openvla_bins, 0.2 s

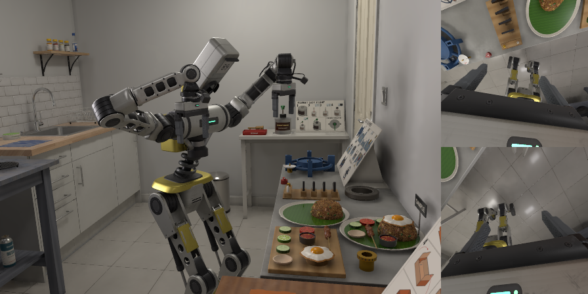R -91 -33 1278, 4 98 19, -65 17 -74, 110. L 261 -142 1572, 2 98 22, -65 18 -73, 110. Base. Camera 534, -4 -98 -19

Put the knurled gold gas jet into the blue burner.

128 128 128 128 128 128 255 133 148 133 130 129 130 255 128 128 128
